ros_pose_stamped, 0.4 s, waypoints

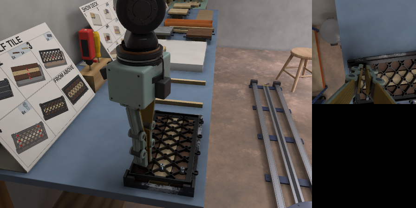R 702 287 24, 1 0 -100, -26 -97 0, 8. Camera 563 777 452, 18 -85 -50, -98 -21 -1
pose: {position: {x: 0.7019, y: 0.2866, z: 0.0238}, orientation: {x: -0.991, y: 0.131, z: -0.003, w: 0.001}}
gripper: {position: 0.0075}

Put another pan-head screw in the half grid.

pose: {position: {x: 0.7021, y: 0.2857, z: 0.0182}, orientation: {x: -0.991, y: 0.131, z: -0.003, w: 0.001}}
gripper: {position: 0.0000}
